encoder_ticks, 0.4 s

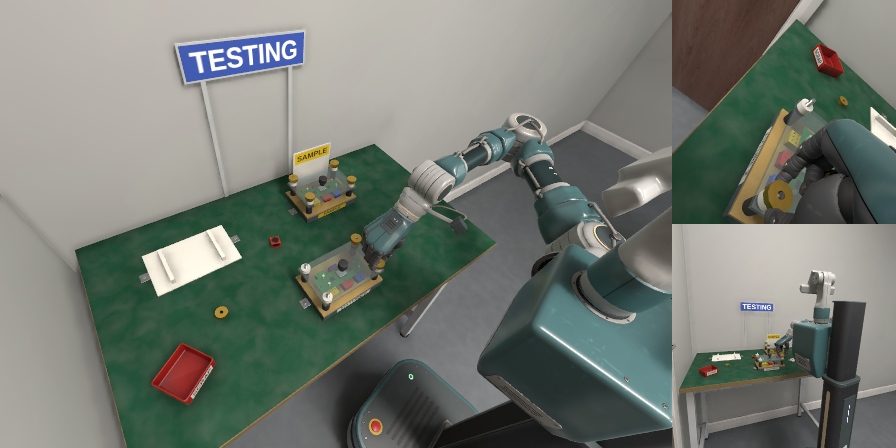R joints 97 49 -94 131 92 -51 3, 366 9 871, 0 0 -100, 17 99 0, 9, tips 13 29 124, 16 63 125, 6 44 71, -10 40 63, -21 39 56. Torso joints 553. Base. Camera 212 425 1460, 39 -54 -75, -73 -68 12
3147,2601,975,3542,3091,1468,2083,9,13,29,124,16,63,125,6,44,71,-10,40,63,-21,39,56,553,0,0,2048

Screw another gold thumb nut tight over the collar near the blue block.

3172,2597,958,3609,2898,1430,2436,0,22,70,103,24,23,103,6,44,67,-10,41,58,-21,40,53,552,0,0,2048
